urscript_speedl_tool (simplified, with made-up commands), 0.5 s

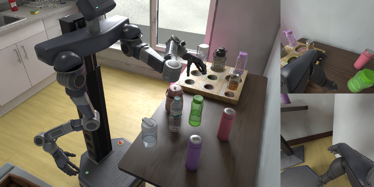R -401 1084 813, 55 80 25, 41 0 -91, 96, tips 15 -12 123, 21 106 124, 4 106 125, -13 107 122, -28 104 102. L 319 709 1161, 12 77 -63, -98 0 -18, 91, tips 15 6 124, 21 -100 125, 4 -100 125, -13 -100 122, -27 -96 106. Base. Camera 1692, -2 59 81, 100 3 0

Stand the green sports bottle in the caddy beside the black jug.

right: speedl(in_tool([-0.001, 0.000, 0.000, 0.00, 0.00, 0.00]), a=5)
right: rq_move(0)
right: set_thumb([0.000, 0.000, 0.000])
right: set_index([0.000, 0.000, 0.000])
right: set_middle([0.000, 0.000, 0.000])
right: set_ring([0.000, 0.000, 0.000])
right: set_little([0.000, 0.000, 0.000])
left: speedl(in_tool([0.150, 0.064, 0.140, -0.27, -0.01, 0.32]), a=5)
left: rq_move(15)
left: set_thumb([0.000, 0.000, 0.000])
left: set_index([0.000, 0.000, 0.000])
left: set_middle([0.000, 0.000, 0.000])
left: set_ring([0.000, 0.000, 0.000])
left: set_little([0.000, 0.000, 0.000])
set_base([0.000, 0.000, 0.000])
